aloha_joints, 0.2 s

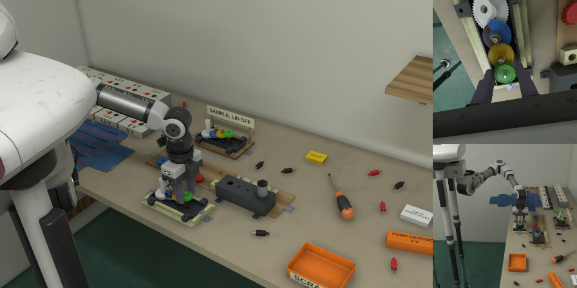R joints -53 104 105 128 86 69 26, 613 -55 57, -1 -1 -100, 99 -14 -1, 37. Torso joints 642. Camera -229 -677 892, 72 44 -55, 49 -87 -6
[-0.920, 1.824, 1.829, 2.226, 1.508, 1.208, 0.449, 0.34, 0.642]

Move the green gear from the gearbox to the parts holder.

[-0.920, 1.824, 1.829, 2.227, 1.508, 1.208, 0.449, 0.29, 0.642]
